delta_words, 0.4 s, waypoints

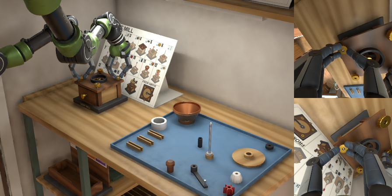R -145 754 1785, -14 99 -5, -94 -14 -30, 12, tips 0 -16 143, 12 12 145, -12 14 145. L -302 754 1782, -14 99 -4, 94 15 30, 11, tips 0 17 144, 12 -12 145, -12 -11 145. Base. Camera 880, -1 44 90, 100 3 0

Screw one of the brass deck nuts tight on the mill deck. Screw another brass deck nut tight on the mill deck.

R left 1 down 1 near 3 cw 61 close 12t500502500i500500501m500497499 L left 1 down 2 near 2 cw 61 close 11t500497499i500501500m500499500 B500500500
